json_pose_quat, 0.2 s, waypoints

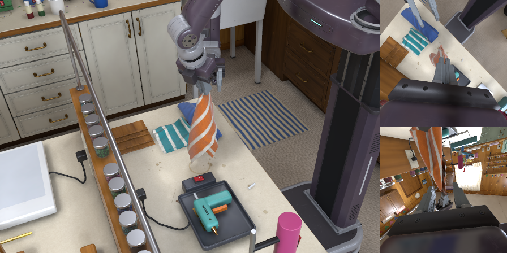R 396 -90 1018, 39 92 -9, -92 39 0, 44. L 464 34 1109, -30 -19 -93, -56 83 1, 3. Base. Camera 823 925 1780, -25 -72 -64, -93 36 -4
{"right": {"position": [0.396, -0.090, 1.018], "rotation": [0.565, -0.407, 0.615, 0.371], "gripper": 0.044}, "left": {"position": [0.464, 0.034, 1.109], "rotation": [0.175, 0.288, -0.940, 0.048], "gripper": 0.003}, "base": [0.000, 0.000, 0.000]}

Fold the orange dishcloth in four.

{"right": {"position": [0.402, -0.079, 1.025], "rotation": [0.548, -0.414, 0.630, 0.363], "gripper": 0.037}, "left": {"gripper": 0.004}}
